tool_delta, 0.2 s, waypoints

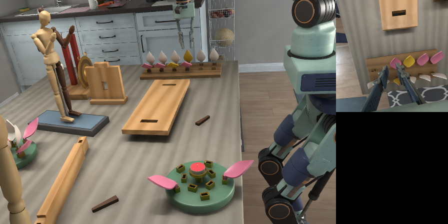R 47 396 1452, 1 100 -1, -100 1 6, 27. Base. Camera 564, -5 46 89, 99 10 0

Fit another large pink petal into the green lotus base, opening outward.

R450503509500499501500
